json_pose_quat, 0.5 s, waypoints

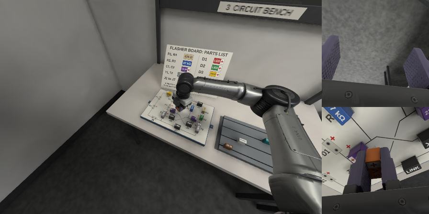R 524 -290 73, -1 0 -100, -98 -21 1, 17. L 526 452 264, 0 0 -100, 64 -77 0, 94. Base. Head -25 52. Camera 228 -32 557, 56 -26 -79, -42 -91 0
{"right": {"position": [0.524, -0.290, 0.073], "rotation": [0.004, 0.778, -0.628, -0.003], "gripper": 0.017}, "left": {"position": [0.526, 0.452, 0.264], "rotation": [0.001, -0.940, -0.341, -0.002], "gripper": 0.094}, "base": [0.000, 0.000, 0.000], "head": [-0.435, 0.905]}

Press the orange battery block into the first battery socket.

{"right": {"position": [0.628, -0.188, 0.063], "rotation": [0.001, 0.896, -0.443, -0.003], "gripper": 0.000}, "left": {"rotation": [0.000, -0.940, -0.341, -0.002]}}
